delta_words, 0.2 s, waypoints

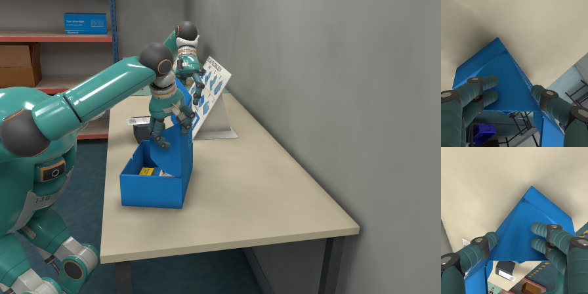R -105 365 961, 11 89 44, -79 34 -51, 43, tips 0 -30 145, 12 29 146, -12 29 146. L -92 362 1261, 6 88 -46, 76 -34 -55, 43, tips 0 30 145, 12 -29 146, -12 -30 147. Base. Camera 591, 1 38 93, 100 -3 0

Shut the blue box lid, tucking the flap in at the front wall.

R left 3 down 3 away 16 tipaway 1 cw 5 tipleft 2 close 1t500500500i500500500m500499500 L left 4 down 2 near 15 ccw 1 open 1t500500500i500500500m500500500 B500500500
